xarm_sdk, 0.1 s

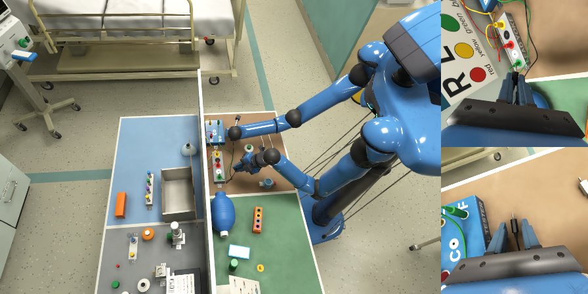R 619 -106 18, 12 -60 -79, -98 -19 0, 32. L 537 208 162, 62 -1 -78, -73 34 -59, 13. Base. Camera 502 883 1338, 10 -55 -83, -97 -25 4
right.set_servo_cartesian([619.5, -105.8, 18.1, -179.9, -37.7, -79.0])
right.set_gripper_position(288)
left.set_servo_cartesian([537.3, 208.3, 162.0, -143.0, 11.9, -106.2])
left.set_gripper_position(115)
base.move(0.0, 0.0, 0.0)

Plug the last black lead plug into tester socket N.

right.set_servo_cartesian([619.4, -106.7, 15.8, -179.8, -37.5, -79.1])
right.set_gripper_position(0)
left.set_servo_cartesian([537.9, 208.0, 161.9, -143.1, 11.9, -106.2])
left.set_gripper_position(0)
base.move(0.1, -0.2, 0.0)
